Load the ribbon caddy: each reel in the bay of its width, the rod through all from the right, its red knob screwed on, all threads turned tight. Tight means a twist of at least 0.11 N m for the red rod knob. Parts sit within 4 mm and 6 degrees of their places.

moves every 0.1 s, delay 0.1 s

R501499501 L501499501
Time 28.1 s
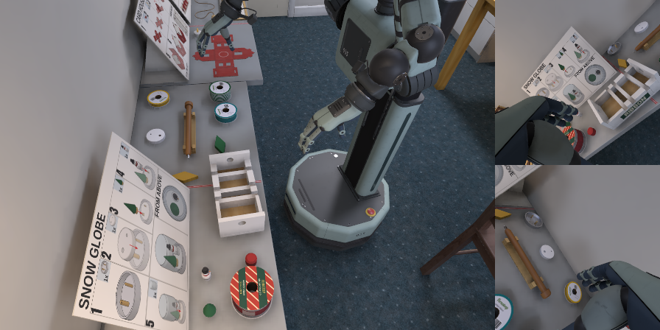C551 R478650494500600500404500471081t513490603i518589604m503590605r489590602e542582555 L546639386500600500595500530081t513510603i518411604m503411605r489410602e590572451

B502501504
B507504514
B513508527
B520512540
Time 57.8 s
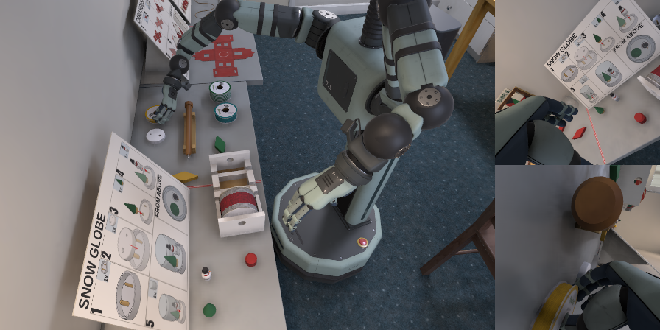C551 R423708478431566470539500408026t512520605i517559606m504559605r490554602e489631513 L534639339500600500593500537081t513510603i518411604m503411605r489410602e574572407

R498498499499501499500t501508498i500494499r500498500
R495495498499502498500m500497500
R493491495497504496500
R492486491496507494500
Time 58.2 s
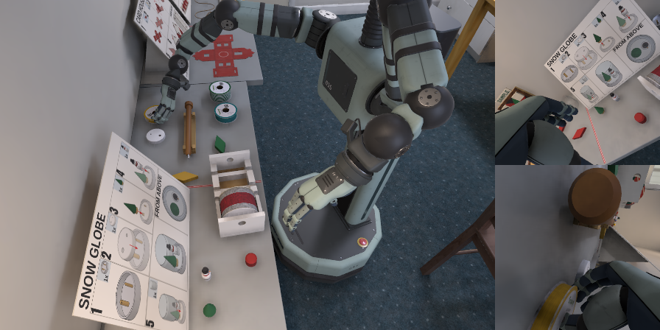C551 R422707478431567471538498407025t512521604i518559606m504558605r490552602e489632513 L534639339500600500593500537081t513510603i518411604m503411605r489410602e574572407

R493482485495509492500
R497479478493511489500
R503475471491513487500
R509473465490515485500
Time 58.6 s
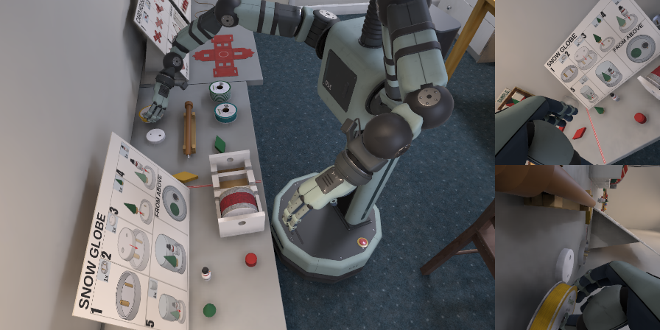C551 R419701471437573474524486404025t513521604i518558606m504558606r490551602e490627511 L534639339500600500593500537081t513510603i518411604m503411605r489410602e574572407

R515473461489516484500
R520474459489516483500t500509498i500493498
R524474457489516483500t501510498m500497499
R526475456488516483500t501511498
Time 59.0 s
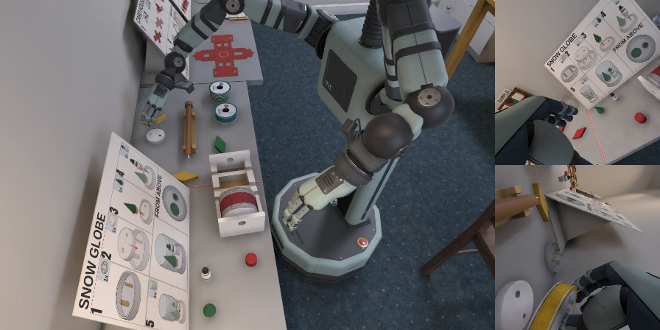C551 R425690455450583475496468405025t513521604i518558606m504557606r490551602e494613504 L534639339500600500593500537081t513510603i518411604m503411605r489410602e574572407

R529478456488516483500
R531480456488515483500
R533481456488515483500
R535483456487515483500
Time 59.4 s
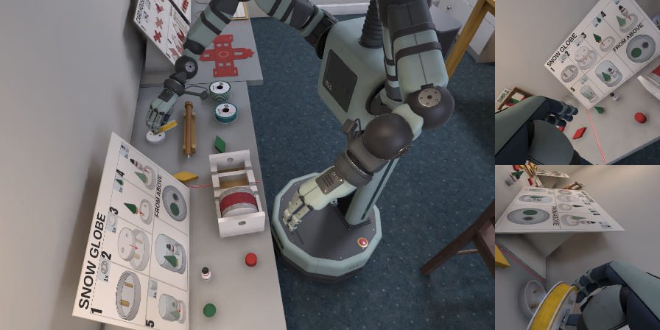C551 R437681436466589469465457417024t512521605i518558605m504557605r490551602e502600496 L534639339500600500593500537081t513510603i518411604m503411605r489410602e574572407

R536485457487515483500
R537488459487515483500e514489485
R539491460486515483500
R541494461486515483500
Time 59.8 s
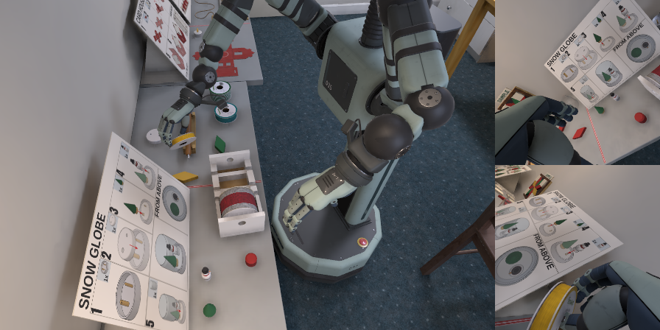C551 R453674416481589458436456437024t512521605i518558605m504557605r490551602e509593489 L534639339500600500593500537081t513510603i518411604m503411605r489410602e574572407

R543499463486515483500
R544504465486515483500
R543511471487514484500
R540517478488512486500t501507498i499495499m500498499
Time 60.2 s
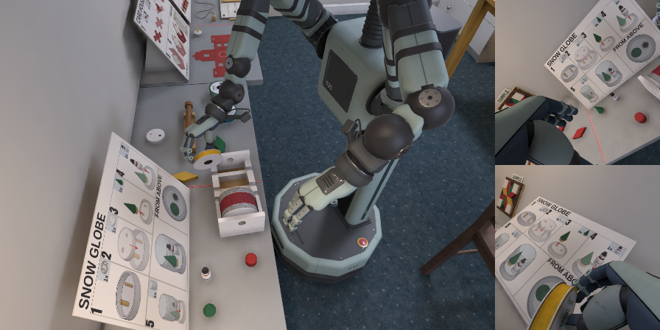C551 R472674399492582443414465462024t512521605i518558605m504557605r490551602e515592480 L534639339500600500593500537081t513510603i518411604m503411605r489410602e574572407

R533521487490510489500
R525520494492507492500
R516515499495504495500
R509510501497503497500
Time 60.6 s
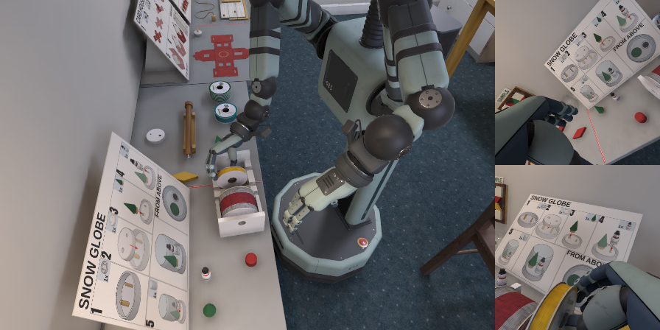C551 R487682392496573432405476480025t513520604i517558605m504557605r490551602e515598471 L534639339500600500593500537081t513510603i518411604m503411605r489410602e574572407

R505505501
hold
hold
hold
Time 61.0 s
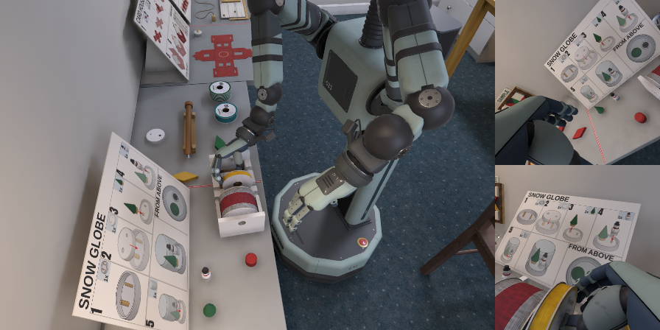C551 R489685392497571430404478483025t513520604i517558605m504557605r490551602e515600469 L534639339500600500593500537081t513510603i518411604m503411605r489410602e574572407

hold
hold
R499499503
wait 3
R501500501500500501500
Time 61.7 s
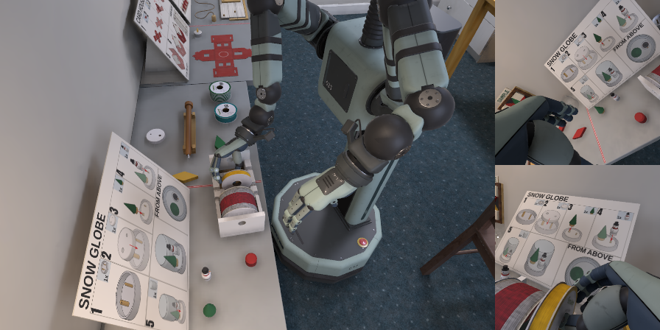C551 R489685392497571430404478483025t513520604i517558605m504557605r490551602e515600469 L534639339500600500593500537081t513510603i518411604m503411605r489410602e574572407

R501500501499500503500
R501500500498500506500t500508498i500495499e495508498
R500501500498499508500e490513499
R500502500498499509500e491514498
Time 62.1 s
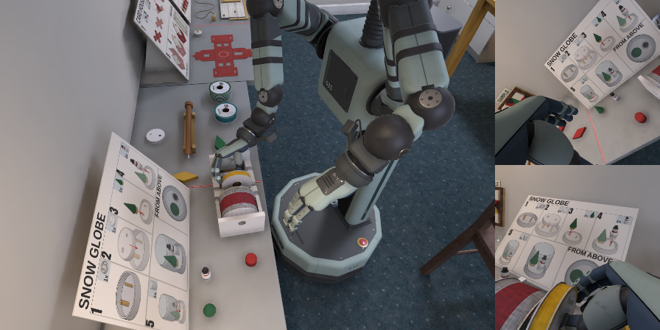C551 R489685392492570429406472483025t512520604i517558605m504557605r490551602e514602468 L534639339500600500593500537081t513510603i518411604m503411605r489410602e574572407

R500501501498500508500e493513497
R501500501498500506500e494510499
R501500501499500504500
Re496505501
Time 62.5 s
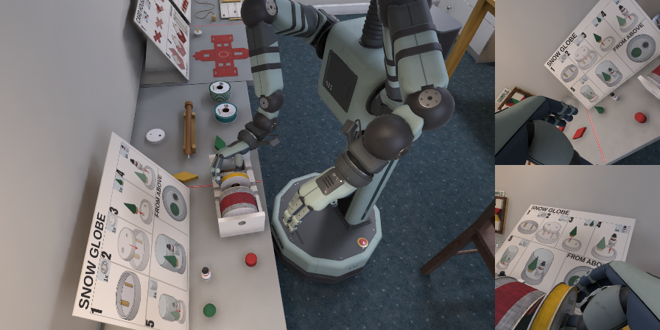C551 R488686392485567427409461483025t512521604i517558605m504557605r490551602e511607467 L534639339500600500593500537081t513510603i518411604m503411605r489410602e574572407

hold
hold
hold
R500501501499501500500
R499503501498501500500
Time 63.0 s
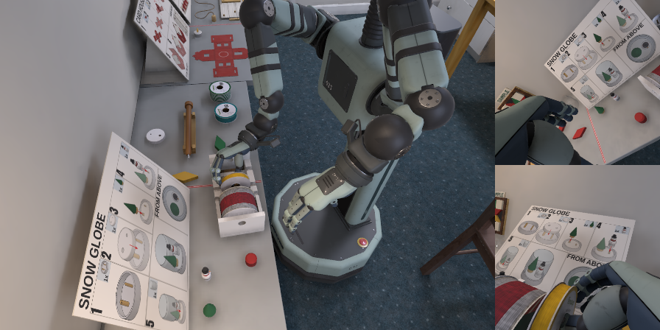C551 R488686391485567427409461483025t512521604i517558605m504557605r490551602e510608468 L534639339500600500593500537081t513510603i518411604m503411605r489410602e574572407

R499505500
R500505501
R501504501
R501504501
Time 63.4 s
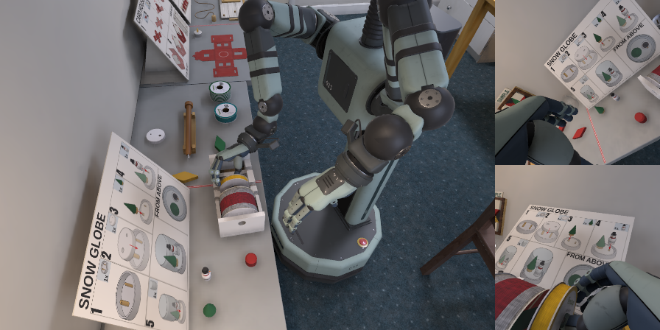C551 R488688391484566426409461484025t512521604i517558605m504557605r490551602e509610467 L534639339500600500593500537081t513510603i518411604m503411605r489410602e574572407

R501505501
R501505501
R501505501
R501505502e495508501
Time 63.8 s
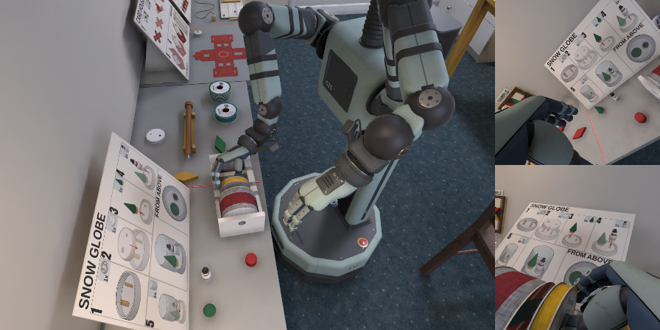C551 R488690391484566426409461484025t512521604i517558605m504557605r490551602e509612466 L534639339500600500593500537081t513510603i518411604m503411605r489410602e574572407

R501504502e492509504
R500504501e494508503
hold
R501499501t501510498i500494499m500497499
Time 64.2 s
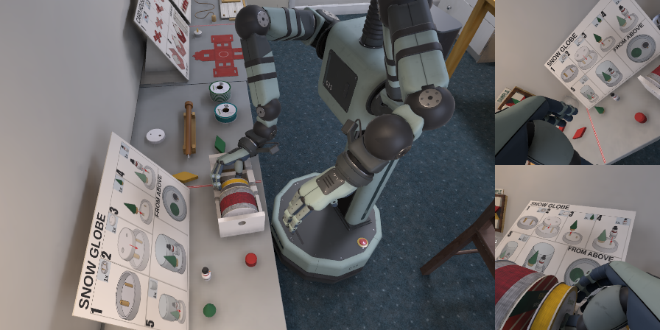C551 R488692391484566426409461485025t512520604i517558605m504557605r490551602e507615467 L534639339500600500593500537081t513510603i518411604m503411605r489410602e574572407

R500498501
hold
hold
Rt500510498
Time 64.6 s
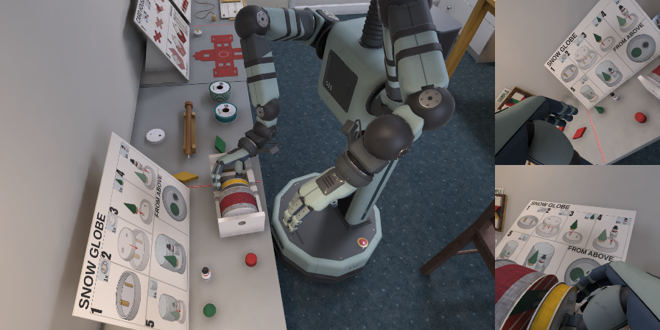C551 R488692391484566426409461484025t513520604i518558606m504557605r490551602e506615467 L534639339500600500593500537081t513510603i518411604m503411605r489410602e574572407

hold
Rt500508499i500495499
R500499501499501500500t500503500i500498500m500499500
Rt500500499i500501500m500501500
Rt500500499r500501500
Rt500500499i500501500m500501500r500502500
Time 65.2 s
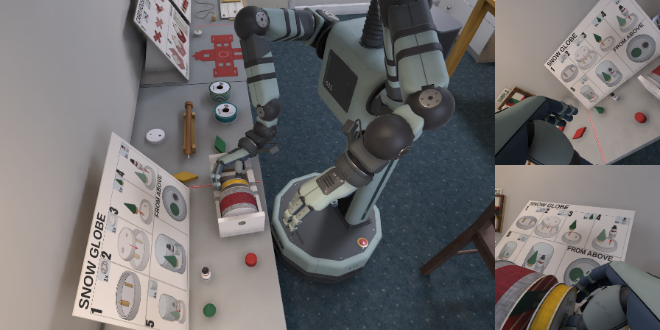C551 R488692391484565426409461485026t512519605i518558606m504557605r490551602e506615468 L534639339500600500593500537081t513510603i518411604m503411605r489410602e574572407

Rt500499500i500502500m500502500r500502500
Rt500498500i500503500m500503500r500503500
Rt500495501i500505500m500505500r500506500
Rr500509500
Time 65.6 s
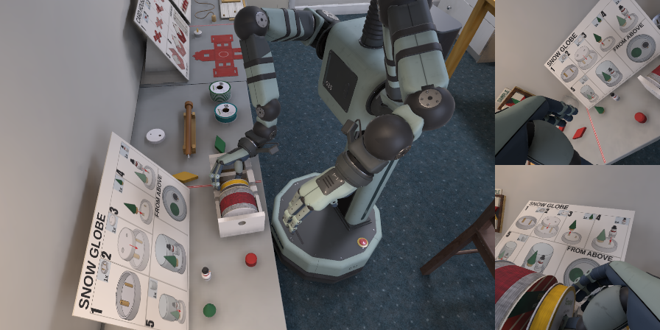C551 R488692391484565426409461486030t512517604i518560606m504560605r490554602e506615468 L534639339500600500593500537081t513510603i518411604m503411605r489410602e574572407

R501499502m500503500r500509500
R501498504t501500500
R501497507t500501500
R501497509t500501500
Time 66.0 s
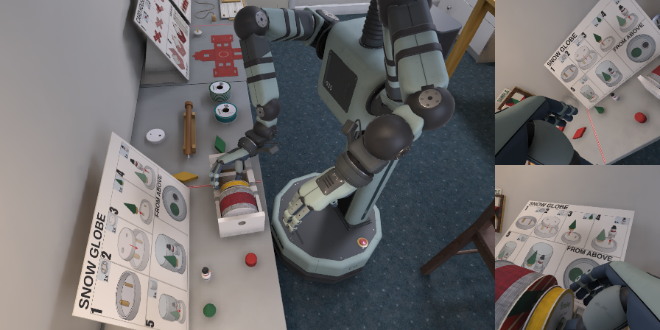C551 R488692392484565426409461485038t512513605i518564606m503564605r490564602e506615468 L534639339500600500593500537081t513510603i518411604m503411605r489410602e574572407

R500497509
R500497509
R500498506
hold
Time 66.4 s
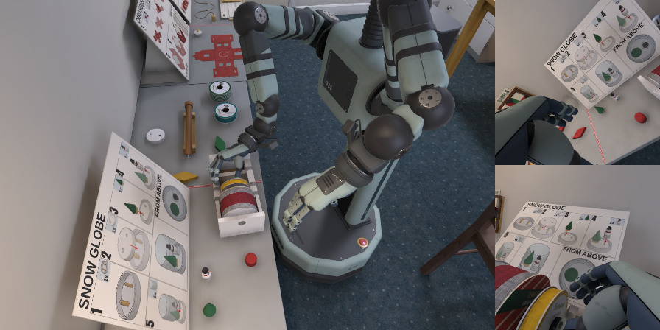C551 R487691395484565426409461486038t513514605i518564606m503564605r490565602e505613470 L534639339500600500593500537081t513510603i518411604m503411605r489410602e574572407

hold
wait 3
R502500501
hold
hold
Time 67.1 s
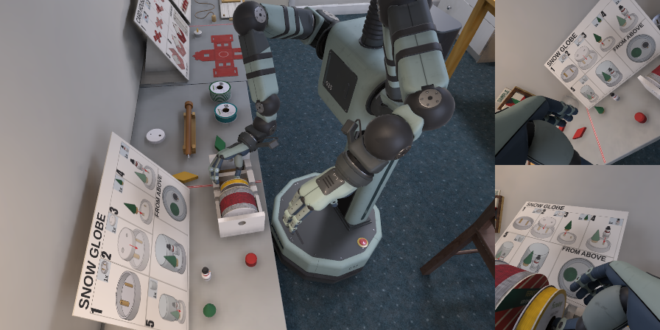C551 R488691395484565426409461485038t513514605i518564606m503564605r490565602e505613470 L534639339500600500593500537081t513510603i518411604m503411605r489410602e574572407

hold
R498496502501500500500t500499500i500501500m500501501r500501500 L498501502499501501500t500497501i500503501m500503500r500503500
R495493504502500499500 L494504503499503501500t500494501i500506501m500507500r500507500
R490489508503502498500m500501500 L487509505498505502500t500491501i500509501m500509500r500509500
R486485512504503498500 L481514507496508503500t500490500i500510500m500510500r500510500
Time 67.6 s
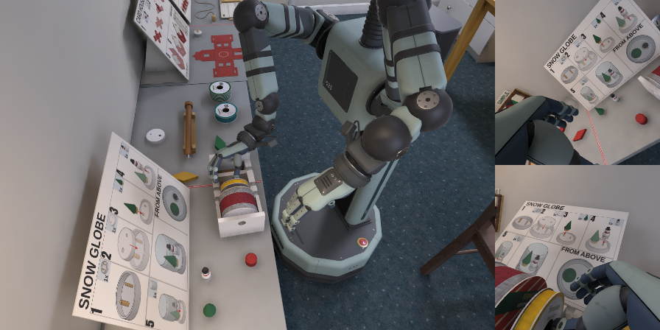C551 R487690396484567427409462485039t512514605i518565606m503565606r490565602e506611471 L533640339499600499594501535081t513507604i518414605m503414605r490414602e573573407

R481482519507505496500 L475518513495512504500t500490500i500510500m500511500r500510500
R478481528509506495500 L472521520493516506500t500489500i500510500m500511500r500511500
R477482539510507494500 L471522528492519507500t500489500i500510500m500511500r500511500
R476483548512508493500 L471520535491522508500t500491500i500503500m500502500r500506500
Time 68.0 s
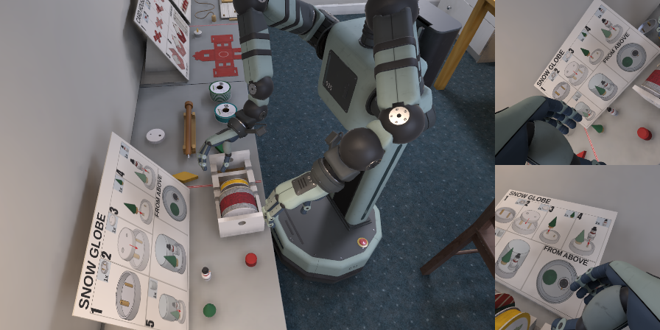C551 R477683406483576437406469488039t512513605i518565606m503565605r490565602e506600484 L520649345491599491599510514051t513493605i518429606m503429605r490429602e567576406

R478486553513509493500 L473518541490524509500t500501500m500501500r500501500
R480489556513510493500 L476517543490524509500t500499500i500502500m500503500r500502500
R482492557513510492500 L479516545490524509500t500495500i500504500m500502500
R483494557513509492500 L481515546490524509500t501481497i500510499m500505499e493503501
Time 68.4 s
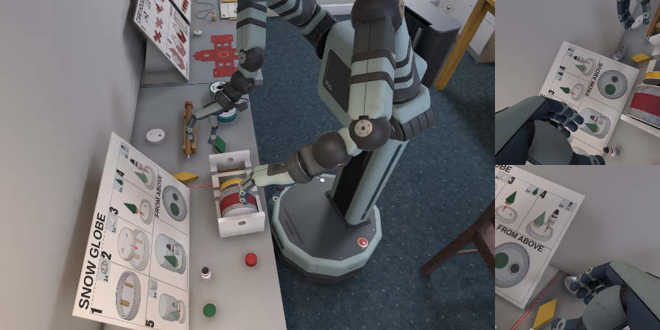C551 R468678427484586452402480496040t512513605i518565606m503565605r490565602e508593497 L509657360476596483596521481045t513489605i518432606m503432605r490432602e563578407

R485496558513509493500 L482513548490524509500t500499500i500501500m500501500e499500496
R486497558513509493500 L484512549490524509500e499500494
R488498558513510493500 L486512551490524509500e497502494
R489499559513510493500 L487512552490524509500e494504495
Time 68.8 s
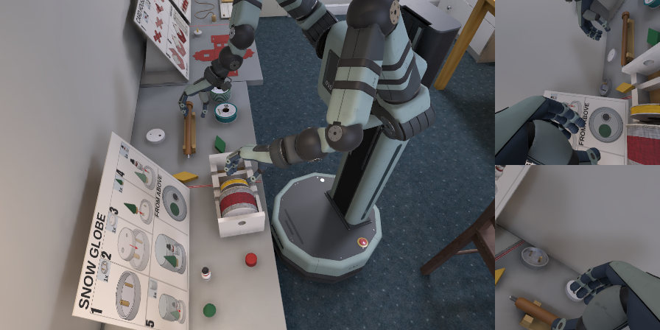C551 R461677452489595472401491507040t512513605i518565606m503565605r490565602e511588511 L499663380457588481579526445035t513483604i518436605m503435605r490434602e562578407

R491500559513510492500 L488511553490524508500e494504494
R492501559512510492500 L488511554490525508500t500501500e492506495
R494502559513510493500 L490511555490525509500e490507495
R496503559513510493500 L491511556490524509500e490508494
